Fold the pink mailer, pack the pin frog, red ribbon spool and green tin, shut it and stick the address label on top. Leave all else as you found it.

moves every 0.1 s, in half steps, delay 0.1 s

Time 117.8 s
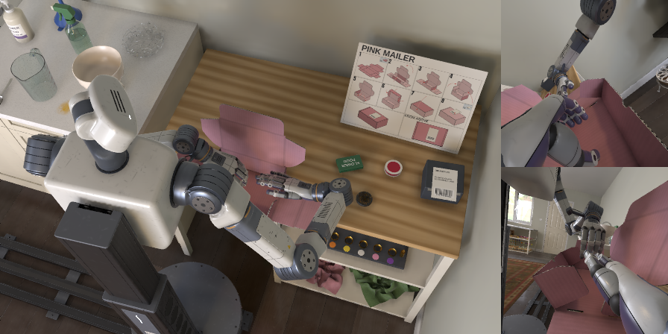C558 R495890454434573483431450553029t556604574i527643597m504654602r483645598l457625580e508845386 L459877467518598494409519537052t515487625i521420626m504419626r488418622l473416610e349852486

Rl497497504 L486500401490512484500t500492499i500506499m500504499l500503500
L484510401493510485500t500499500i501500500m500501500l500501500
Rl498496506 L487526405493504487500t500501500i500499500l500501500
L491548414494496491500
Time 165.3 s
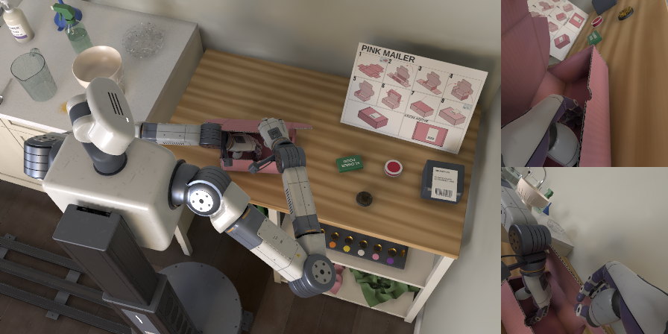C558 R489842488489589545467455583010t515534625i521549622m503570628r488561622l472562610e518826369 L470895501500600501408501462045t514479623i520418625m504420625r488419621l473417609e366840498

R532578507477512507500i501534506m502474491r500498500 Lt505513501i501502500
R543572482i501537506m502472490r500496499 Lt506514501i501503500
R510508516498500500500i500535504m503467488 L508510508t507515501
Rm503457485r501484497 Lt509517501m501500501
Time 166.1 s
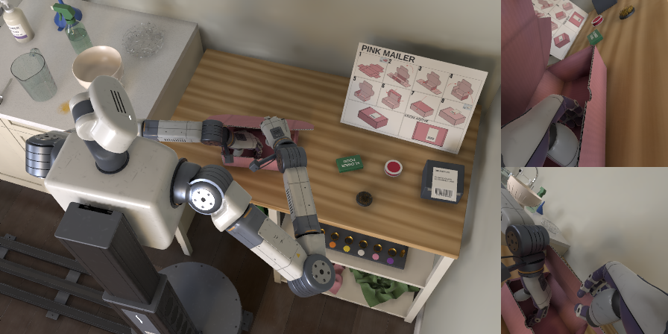C558 R491843490488588546471453583016t515534625i521557625m504573630r486565623l472562610e517827369 L471895503499600500407499463054t515492625i522422625m505423625r488419621l473417609e366839499

Ri500531503m500515502r500515502l500513501 Lt501487499i499506499m500502499
Rm501516502r501515502l501513500 Lt502478497i499510498m500505499
Rm503516500r503515500l502513499 Lt503480497i500508499
Rm504516498r504515499l502513498 L499510496t502491498i500501500m499500500
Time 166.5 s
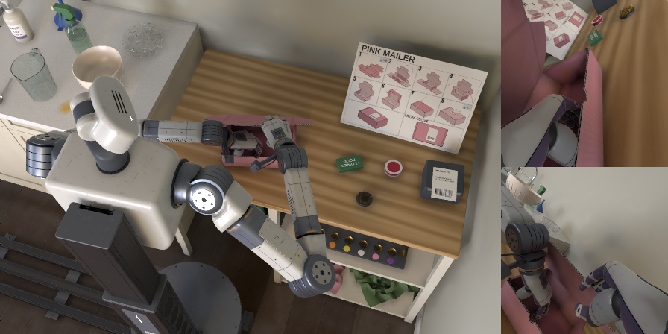C558 R492844489489589544471454584034t515534625i521574628m503592632r486584625l473576610e517827369 L471895503499600499407499463034t514476623i520429624m505425624r488419621l473417609e366839499

Rm504516497r503515498l501513497 Lt501502501i501496501m500498501
Rm501514496r500515497l500511497 Lt500508502i501494501m500497501
Rm498507498r496514496l500512496 Lt500509502i500494501m500496501
Rm497495501r494508498l500511496 L499510496t501508501i500494501
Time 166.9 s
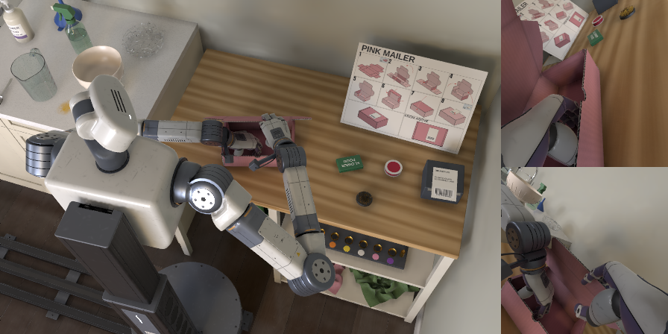C558 R491845490488590543472456585049t515534625i521586628m507610629r489602623l474592607e517828369 L471895503500600499407500462032t515474623i521429625m504425624r488419621l473417609e366839499

Rm497489503r496499501l499508496 Lt501507501i500494501
Rm497484503r499494503l498504498 Lt501506500
Rm497484502r501493503 Lt501505500m500496501
Rm498484502l499502499 Lt501505500i500494501
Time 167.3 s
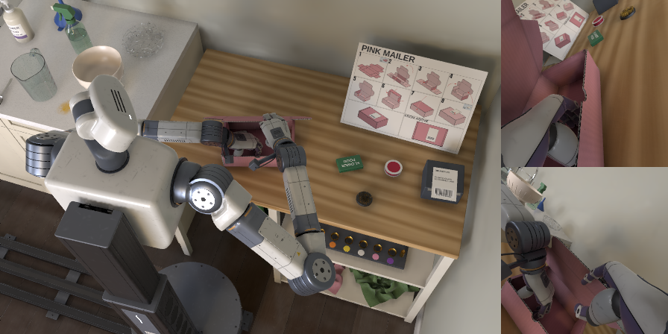C558 R491845490489590543472456585047t515534625i521586628m503607629r484606623l473601604e517828370 L471895503500600500408500462040t514480624i521426625m504424625r488419621l473417609e366839498

Rm499484502 Li500494500
Rm501484501
Rm502484501 Lt501503500
Rm503484501
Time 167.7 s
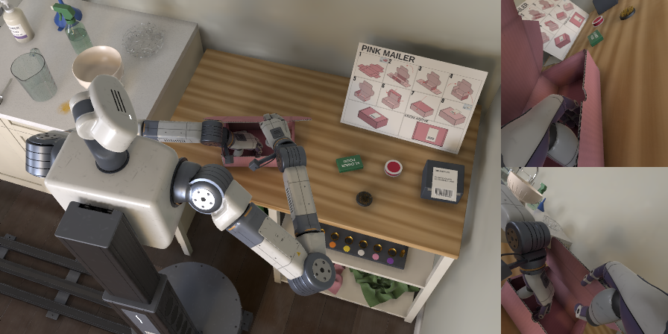C558 R491845490488590543471456585044t515534625i521584628m502604630r485603624l472602604e517827370 L471895503500600500407500462044t515483624i521424625m504423624r488419621l473417609e366839498

Rm504485501
R502498498
R502492491
R501486485
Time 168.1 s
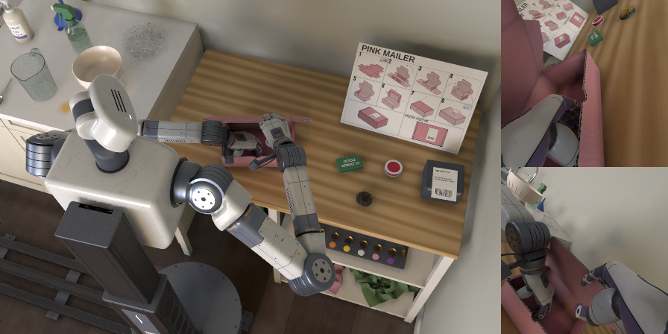C558 R491845490489590543472456585043t515534625i521583628m504603630r485603624l472602604e517827370 L471895502500600500407500462045t515484624i521423625m504424624r488419621l473417609e366839498

R500484484m501485501
R500482482m500485501
R500480480m499485501 Lt500501500
R499476478m499485501 Lt500502500i500498501m500495502
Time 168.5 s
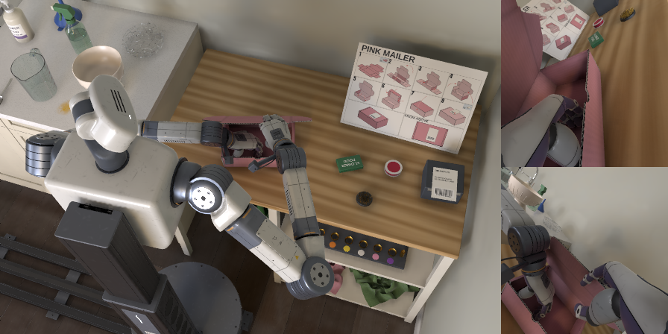C558 R491841486489590542472456585043t515534625i521583628m504603630r485603624l472602604e516826367 L472894502501600501407502462047t515485624i521421625m504425623r488420621l473417609e366840498

R499474476m500485501 Lm500494502
R500480480 Lm500493502
R500490490m502495501 Lm500493502
Rm502508500 Li500499500m499494502
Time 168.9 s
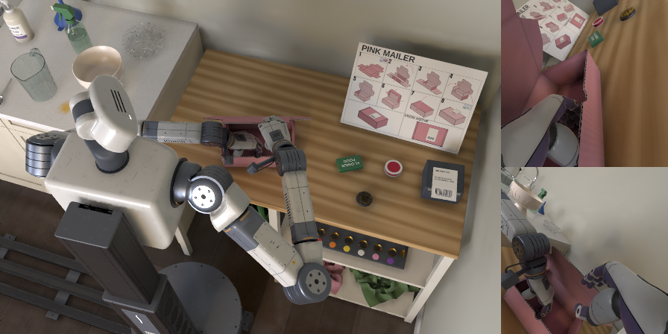C558 R491836481489590542472456585038t515534625i521587628m503589631r485603624l472602604e514825363 L472894502501600500407501462051t514486624i521420626m504421625r487419621l473417609e366840498

Rm501509498r501500499
Rm500507497r502501498
Rm499506497
Rm500506497
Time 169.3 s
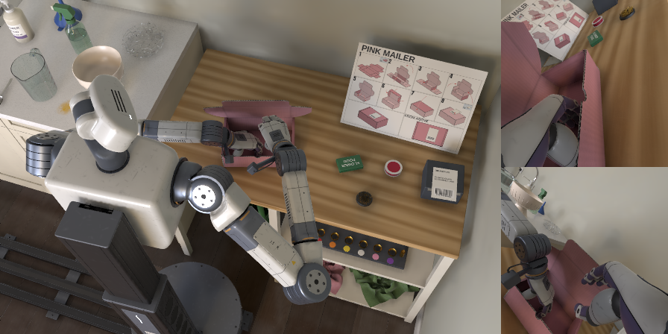C558 R490836481489590542472456585043t515534625i521588628m504598629r487603622l472602603e514825362 L472895502500600500407500462052t514486624i521420626m504419625r487419621l473417609e366839498

R500500500m500505497 Lt502501500
hold
R500500500
R500500500 Lm500497501
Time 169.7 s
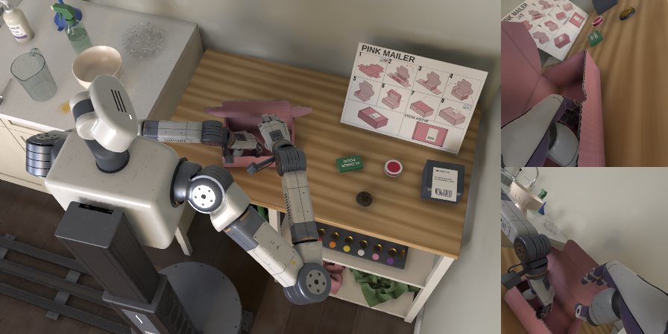C558 R490836481489590542472456585046t515534625i521588628m504604626r487604622l472602603e514825362 L472895502500600500407500462052t515487624i521420626m504419625r487419621l473417609e366839498

hold
Rt500503500i500507498m500496500r500496500l500496502 L500510498t502507501i500493500m500491501r500494500l500494500
L505496503502502502500t502514500i499487499m500484500r500490500l500492499
Ri500505498m500496500r500496500l500496502 L514484507502508502500t502514500i499486499m500482500
R500500498t500504499i500499499m500496499r500496500l500495502 L526482505500518500500t500508499i500494499m500491499l500496499
R499498496i500497500m500496500r500496500l500495502 L535488500500530500500t499500500i501501501m500503500
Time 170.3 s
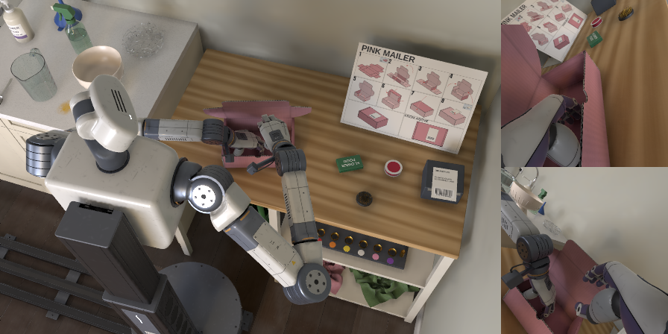C558 R490836481489590542472456585045t515537625i521593626m504600626r487601622l472597606e514825362 L472894503499600500407499464072t516496625i521410625m504408626r487411621l473411609e367838499

R499496494t500503500i500495500m500495500r500496500l500495502 L538494498500536500500t499497500m500506500
Ri500495500m500495500r500496500l500495501 L538496496502538500500t499497500m500505500
R499498496t500501500i500496500m500495500r500496500l500496500 L536498494500536500500i500501500
Rt500503500i500496500m500495500r500496500l500497500 L533498493500532500500m500501500
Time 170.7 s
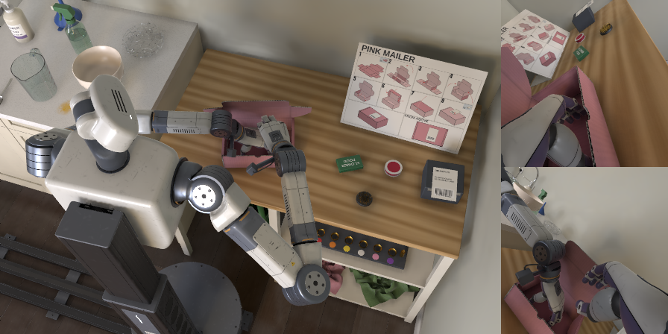C558 R490835480489590542472456585036t515540625i521589625m504594625r487595622l473588609e513825362 L480891503499600501401499489075t516498624i521409626m504408625r487409621l472407608e375832501

R500498498i500495500m500495500r500495500l500496500 L521498485500522498500
Rm500495500r500495500l500495500 L507500476500512498500
Ri500495500m500495500r500495500 L495500470500512500500
Ri500495500m500495500r500495500l500496500 L489500470500514500500e493498506
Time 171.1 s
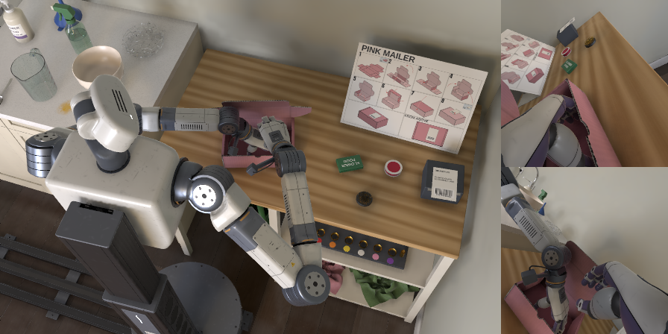C558 R490835480489590542472456585027t515543625i521583625m504588625r487589622l473582609e513825361 L485891500500600501400500507073t515497624i521409626m504409625r487409621l472407608e380830501

Ri500495500m500495500r500495500l500496500 L487502470500516500500
Rt500498500i500495500m500495500r500495500l500496500 L488500472500516500500
Ri500495500m500495500r500495500l500496500 L487500470500516500500
Ri500495500m500495500r500495500l500496500 L488500476500514500500
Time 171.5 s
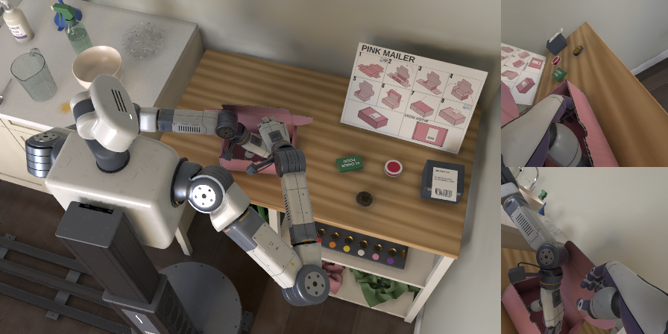C558 R490835480489590542472456585021t515543625i521577626m504581625r487583622l473577609e513825361 L483891493500600501402499518073t515497624i521409626m504409625r487409621l472407608e379830502

Ri500495500m500495500r500495500l500496500 L488500503500506500500
Ri500495500m500495500r500495500l500496500 L490500529500494500500
Ri500494500m500495500r500495500l500496500 L491502535498480500500
Ri500494500m500495500r500495500l500495500 L490502527500470500500
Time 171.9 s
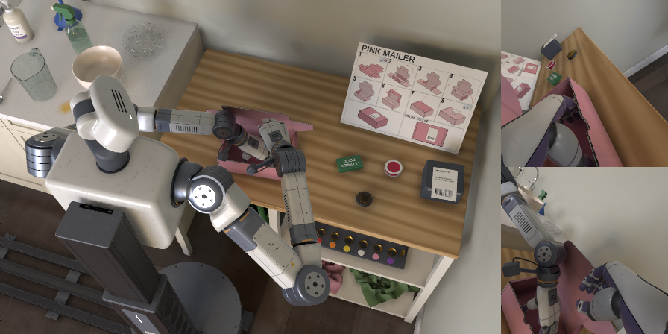C558 R490835480489590542472456585016t515541625i521571626m504575625r487576622l473572609e513825361 L480891493500600501402500522073t515497624i521409626m504409625r487409621l472407608e377830503

Ri500494500m500495500r500495500l500495500 L488502521500466500500
Ri500494500m500495500r500494500l500495500 L488500521500466500500
Ri500494500m500495500r500495500l500495500 L488502521500466500500
Ri500494500m500495500r500494500l500495500 L488502521500466500500
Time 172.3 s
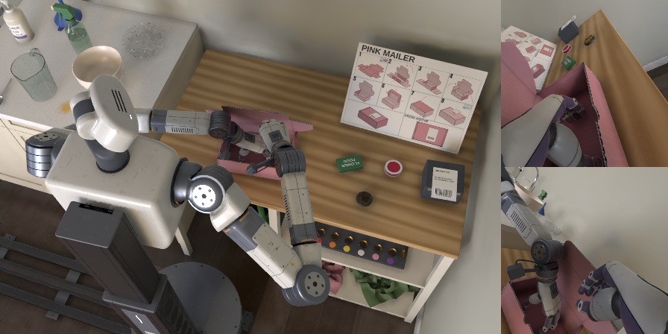C558 R490835480489590542472456585009t515541625i521563626m504569625r487570622l472566609e513825361 L478891499499600500400499498073t515497624i521409626m504409625r487409621l472407608e373832502

Ri500494500m500495500r500494500l500494500 L488502521500466500500
Ri500494500m500495500r500494500l500494500 L490500521502468500500e492510493
Ri500494500m500495500r500494500l500494500 L488502519502468502500e494510493
Ri500495500m500495500r500494500l500494500 L488502519500466500500e495514489
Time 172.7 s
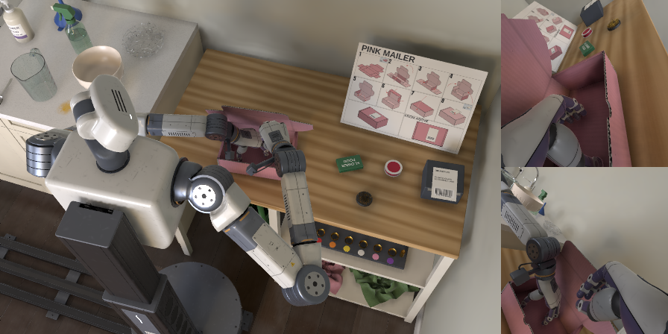C558 R490835480489590542472456585002t515541625i521556626m504562625r487562622l472559609e513825361 L476891503500600500404500473073t515497624i521409626m504409625r487409621l472407608e370835501

Rm500495500r500494500 L490502521500466500500e495514489
Ri500497499m500495500r500494500 L490502521500468500500
Rm500495500r500494500 L494502512500480500500
Rm500495500 L497500503
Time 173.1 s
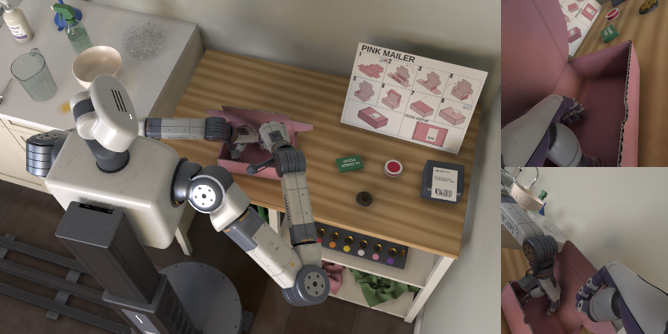C558 R490835480489590542472456585000t515540625i521552626m504556626r487555622l472553609e513825361 L473892508500600500413500450073t515497624i521409626m504409625r487409621l472407608e369838499

Rt501510497i500495498m500499499
Rt502522491i499489495m500497497 L500500500
Rt503524489i499487494m500496497
Rt502513495i499491497m500498499
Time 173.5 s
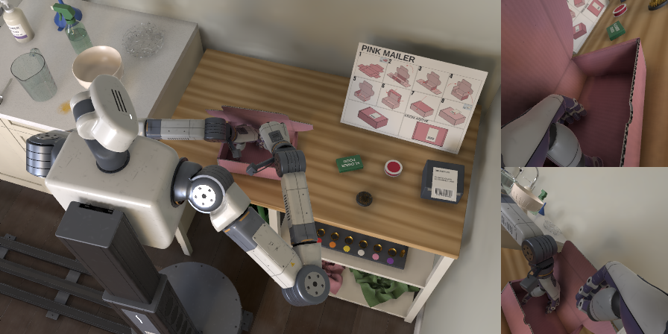C558 R490835480489590542472456585000t514544624i521551626m504552625r487551622l472553609e513825361 L473892508500600500415500448073t515497624i521409626m504409625r487409621l472407608e369839498

Rt501502499i499496499m500501500 L500500498
Rt501500500i499497499 L497500497
hold
Rt501502499
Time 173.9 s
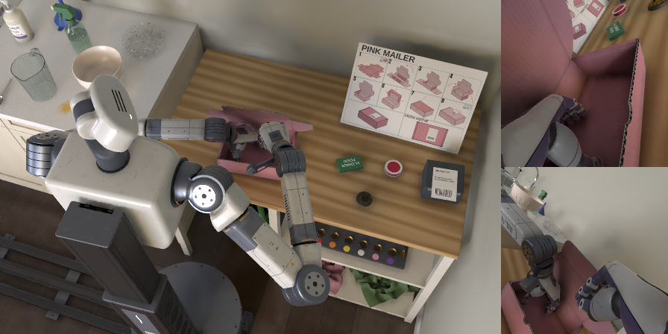C558 R490835480489590542472456585000t514544624i522552626m504553624r487551622l472553609e513825361 L473892508500600500415500448073t515497624i521409626m504409625r487409621l472407608e369839498

Ri499498499
hold
R500514508509502502500 L500502502
R503536524522506507500 L500508502
R505550534531508511500i500497499 L502512500
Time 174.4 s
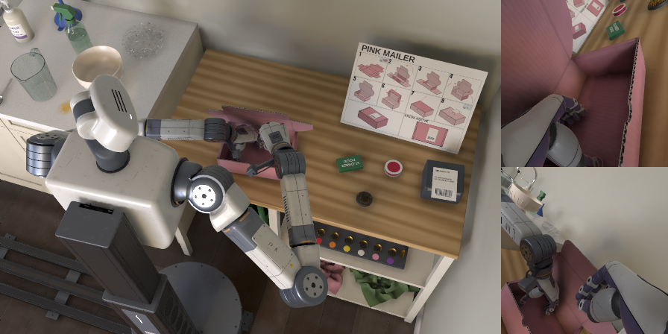C558 R490836481488589544473454584000t514543623i521552626m504553624r487551622l472553609e511826361 L473892508499600500415500448073t515497624i521409626m504409625r487409621l472407608e369839498

R504554538535508511500 L502512500
R504556538537508510500 L502512502
R507558539535510511500e441558513 L502514502
R510554543528510508500e419582532 L502514500
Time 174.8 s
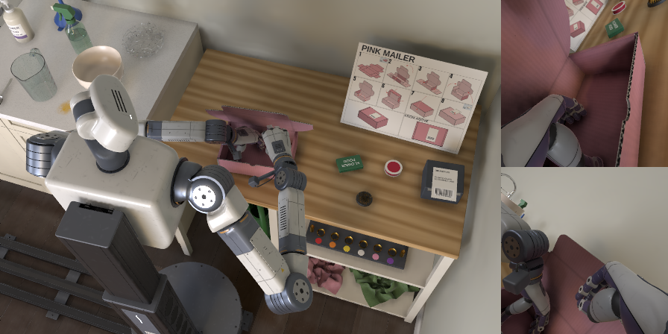C558 R491848490484572568483430570000t514543623i522552626m504553624r487551622l472553609e502835360 L473895508500600500415500448073t515497624i521409626m504410625r487409621l472407608e369840497

R508548547519506504500 L500518498498500502500
R510540553511502502500 L498522500
R515532556 L498524500
R517520558 L498526500m501498501
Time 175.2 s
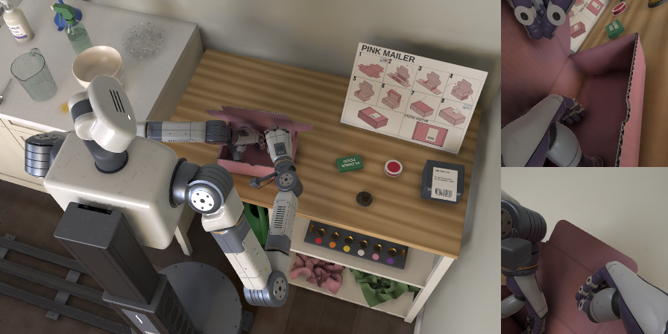C558 R492857501485561577488421560000t514543623i522552626m504553624r487551622l472553609e487851370 L473895508500600501415501448073t515498624i521410626m504411625r487409621l472407608e370840497

R517510558 Lt500499501m501497501
R517504560
R517502560 Lt500498500m501496501
R517502560e532502550 Lm501496501
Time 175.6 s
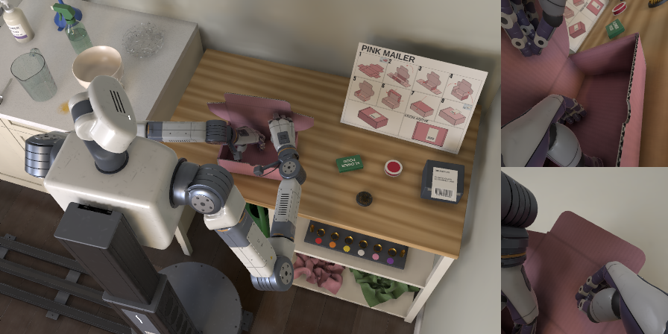C558 R495859513485562577488421560000t514543623i522552626m504553624r487550622l472553609e492854381 L474895508500600501415500448073t515498625i521410626m504411625r487409621l472407608e370840497

R517502556r500501500 L496526499498500502500t501497500m501495501
R510498526 Li500498499
R497492478
R490484447498502500500
